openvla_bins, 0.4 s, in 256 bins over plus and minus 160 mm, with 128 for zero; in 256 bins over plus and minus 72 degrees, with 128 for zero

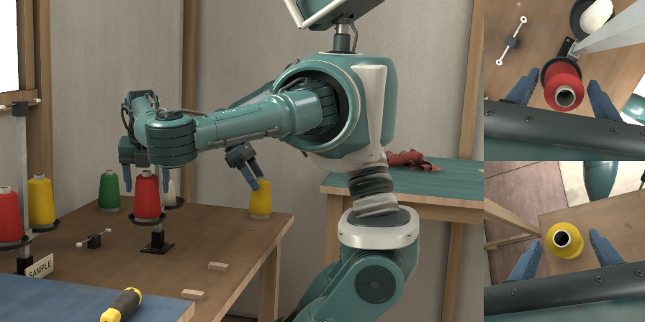R 48 63 1944, 52 85 0, -29 17 -94, 72. L -217 58 1565, -1 85 52, 100 2 -1, 74. Base. Camera 550, 4 -98 -20

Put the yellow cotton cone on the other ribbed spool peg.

132 142 129 128 128 128 168 128 128 128 128 128 128 171 128 128 128
